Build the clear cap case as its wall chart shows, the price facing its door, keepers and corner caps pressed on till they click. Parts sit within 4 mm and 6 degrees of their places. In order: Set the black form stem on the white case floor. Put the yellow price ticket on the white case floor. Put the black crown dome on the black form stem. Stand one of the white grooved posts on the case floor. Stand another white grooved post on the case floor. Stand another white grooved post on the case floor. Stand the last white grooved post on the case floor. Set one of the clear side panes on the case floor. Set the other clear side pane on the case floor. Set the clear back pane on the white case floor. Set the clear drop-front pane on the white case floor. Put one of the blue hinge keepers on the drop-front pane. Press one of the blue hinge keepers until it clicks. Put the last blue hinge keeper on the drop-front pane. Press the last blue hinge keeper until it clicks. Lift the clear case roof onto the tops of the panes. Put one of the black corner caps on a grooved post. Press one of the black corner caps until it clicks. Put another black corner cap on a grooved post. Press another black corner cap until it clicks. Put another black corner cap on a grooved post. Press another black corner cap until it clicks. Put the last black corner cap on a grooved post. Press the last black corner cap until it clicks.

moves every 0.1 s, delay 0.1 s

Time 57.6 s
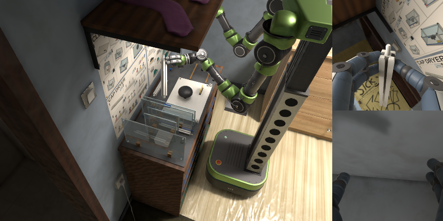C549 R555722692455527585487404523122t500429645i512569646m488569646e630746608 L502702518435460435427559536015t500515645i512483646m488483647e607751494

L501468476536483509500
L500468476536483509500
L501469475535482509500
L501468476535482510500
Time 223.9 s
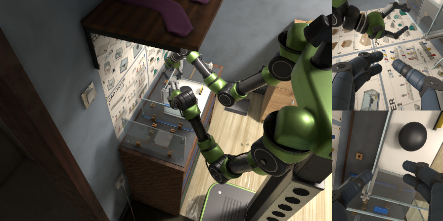C549 R512753543500599512600499510047t500467645i512532647m488531646e589739491 L507723490477521595482595474014t500516645i512485646m488485646e566745387

R502496445505462504500 L450497470498478497500
R499499444505462504500 L462498477498483498500
R497503445505462504500 L478499486499490499500
R496508446506462505500 L490499493
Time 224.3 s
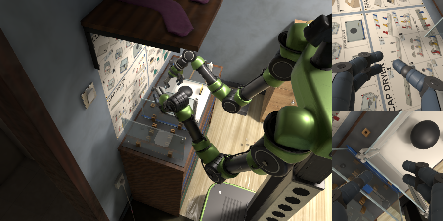C549 R513752525489598517586501551047t500467645i512532647m488531646e595744484 L488723480453525585493595468014t500516645i512485646m488485646e562744387

R496514449506462506500
R497520453505464506500
R499522461503469506500
R499520470502475505500
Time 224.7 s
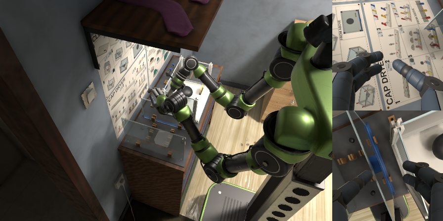C549 R511756508475596516556500583047t500467645i512532647m488531646e600747477 L485723478450526583495595468014t500516645i512485646m488485646e561744387

R500513482501484503500
hold
hold
hold
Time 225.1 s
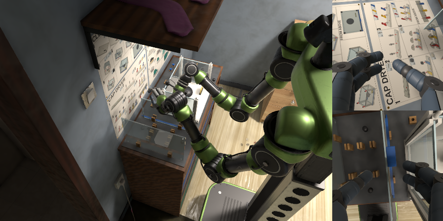C549 R511761501468594512535500594047t500467645i512532647m488531646e603748475 L485723478450526583495595468014t500516645i512485646m488485646e561744387

R501499499
hold
R499505500
R496515501
R492526502
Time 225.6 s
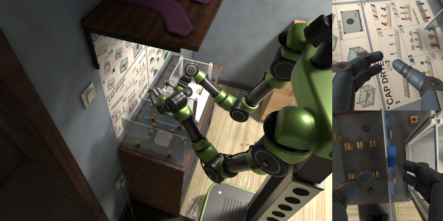C549 R511762501468594511535501594047t500467645i512532647m488531646e603748475 L485723478450526583495595468014t500516645i512485646m488485646e561744387

R489535503
R488536503
R490532503
R492526502
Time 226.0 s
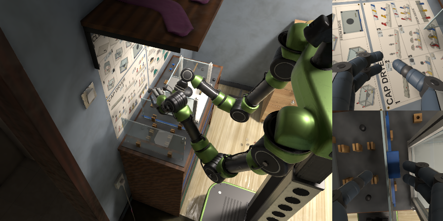C549 R507774502468594511535501594047t500467645i512532647m488531646e603749474 L485723478450526583495594468014t500516645i512485646m488485646e561744387

R493522502
R495516501501500500500
R497509501
hold
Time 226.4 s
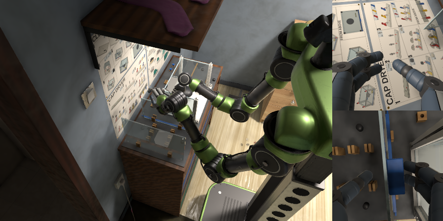C549 R504781503468594512535500594047t500467645i512532647m488531646e603748474 L485723478450526583495594468014t500516645i512485646m488485646e561744387

hold
R501499499
Rt500505500i500495500m500496500
hold
Ri500495500
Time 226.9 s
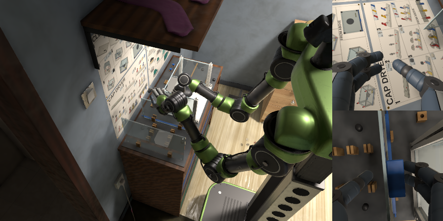C549 R504781503468594512535500594044t500469645i512530647m488530646e603748474 L485723478450526583495595468014t500516645i512485646m488485646e561744387

Rt500505500i500495500m500496500
Rt500505500i500495500m500496500
Ri500495500m500496500
Rt500505500i500495500m500496500
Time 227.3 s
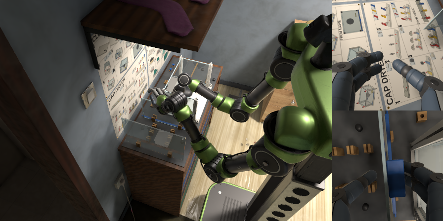C549 R504781503468594512535500594031t500476645i512523647m488525646e603748474 L485723478450526583495594468014t500516645i512485646m488485646e561744387

Rt500505500i500495500m500496500
Ri500495500m500496500
Rt500505500i500495500m500496501
Rt500505500i500495500m500496500
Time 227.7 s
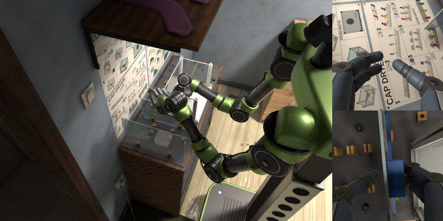C549 R504781503468594512535500594023t500480645i512519647m488521646e603748474 L485723478450526583495595468014t500516645i512485646m488485646e561744387

Ri500495500m500496500
Rt500505500i500495500m500495500
Rt500505500i500495500m500495500
Ri500495500m500496500
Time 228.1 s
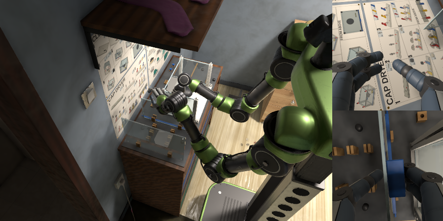C549 R504781503468594512535500594011t500486645i512512647m488516647e603748474 L485723478450526583495595468014t500516645i512485646m488485646e561744387

Rt500505500i500495500m500495500
Rt500505500i500494500m500495500
Rt500505500i500494500m500495500
Rt500499500i500499500m500495500
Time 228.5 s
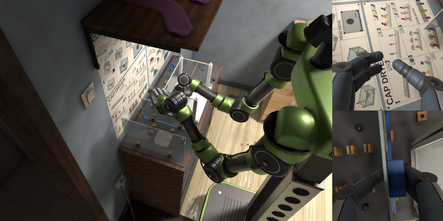C549 R504781503468594512535500594002t500490646i512508647m488511647e603748474 L485723478450526583495595468014t500516645i512485646m488485646e561744387

Rt500499500m500495500
Rm500495500
Rt500507497i500494497m500497498
Rt500517492i500486494m500491495
Rt500525486i500480490m500485491
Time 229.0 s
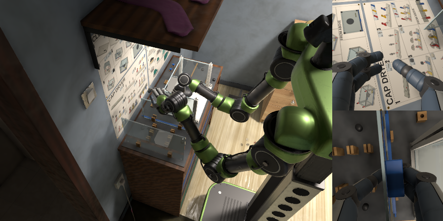C549 R504781503468594512535500594001t500489646i512507647m488507647e603748474 L485723478450526583495594468014t500516645i512485646m488485646e561744387

Rt500525486i500479490m500483491
hold
Rt500523487
Ri500479489
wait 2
L511507495
L522516491501500502500
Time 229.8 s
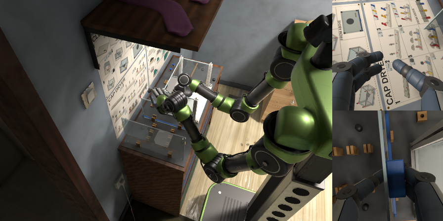C549 R504782503468594512535500594000t500492645i512506647m488506646e603748474 L486723478450526583495595468014t500516645i512485646m488485646e562744387

L538527486501500503500
L550535483501501504500
L559540483501502505500
R501497499 L563543485501502505500
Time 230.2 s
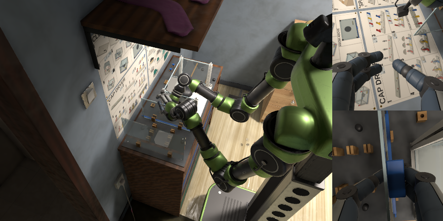C549 R504782503468594512535500594000t500492645i512506647m488506646e603749474 L500734474450523583491594469014t500516645i512485646m488485646e575750375

R501487499 L565545488501503505500
R501474499 L565546492502504505500
R500458499 L566547495502505505500
R500445499500502500500 L565547496502506506500
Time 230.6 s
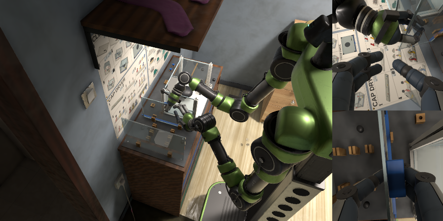C549 R504777503468594512535500594000t500492645i512506647m488506646e603748474 L519747471451519585485594470014t500516645i512485646m488485646e587753362

R499437499499505501500 L565548499503507506500
R499434499499509501500 L564548503503508505500
R499434499498512501500 L562550509503509505500
R499434500498514502500 L561550514503510505500
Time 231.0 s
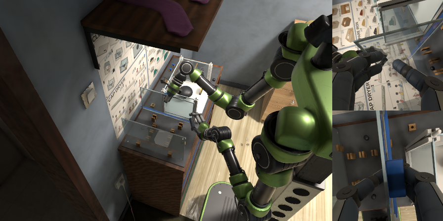C549 R504754503468594514543501590000t500492645i512506647m488506646e595745478 L543765473457513589476594475014t500516645i512485646m488485646e592752344

R501434502499515502500 L559551520503510505500
R504435505500517503500 L557549526503510504500
R509436510500519503500 L556548530502510504500
R514440516500522503500 L555548532502511504500
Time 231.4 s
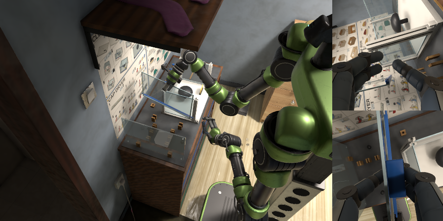C549 R504735504469593518557503582000t500492645i512506647m488506646e589742480 L560780480465508593469593480014t500516645i512485646m488485646e590752344

R522448525500525503500 L555548534502511504500
R530459532500529502500 L554548534502511504500
R538473539499531501500 L553546533501511504500
R543484541498532500500 L550542531501511503500
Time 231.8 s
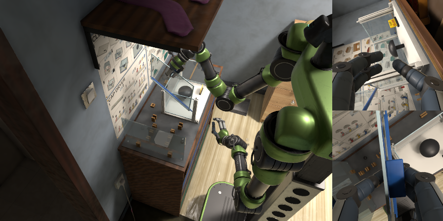C549 R511719513473592526579506562000t500492645i512506647m488506646e584739485 L579797492476504597462592487014t500516645i512485646m488485646e589753356

R546494543497532500500 L541534525500509502500
R547499542498532499500 L531526518499507501500
R548500542499532499500 L518515509499504501500
R548499541500531499500 L509507503
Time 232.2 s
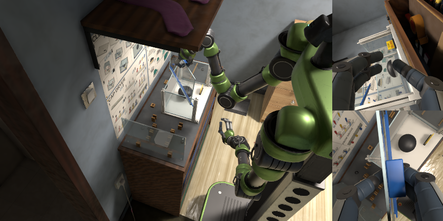C549 R527717529484594531596507528000t500492645i512506647m488506646e588739489 L592808500486503599459591491014t500516645i512485646m488485646e591752370

R548497540501531499500
R549495539503530499500
R550494538504529498500
R552496536504528498500
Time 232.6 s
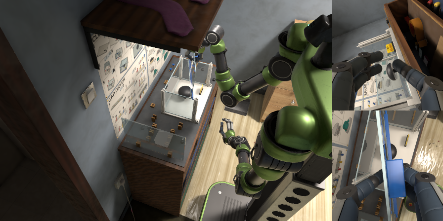C549 R543716543496593536600507493000t500492645i512506647m488506646e593740493 L593809501487503599458591491014t500516645i512485646m488485646e592752372

R553502533502526497500
R554510528501524497500
R551524520500519496500
R546536511498514496500
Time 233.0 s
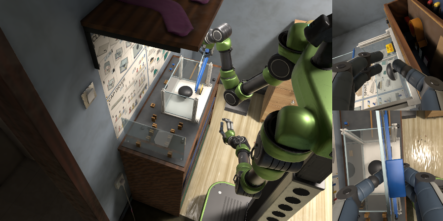C549 R563719556511593536592504462000t500492645i512506647m488506646e600742495 L593809501487503599458591491014t500516645i512485646m488485646e592752372

R538547502497508497500
R531553496497504498500
R523557489498500499500
R518559484499497501500t500522488i500478488
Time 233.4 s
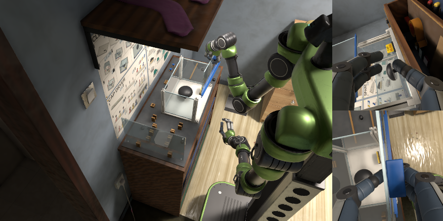C549 R573734556516593532589500455000t500492645i512506647m488506646e610747487 L593809501487503599458591491014t500516645i512485646m488485646e592752372

R514559479500495502500
R511558475500494504500
R509556471501494505500
R505552470502495505500
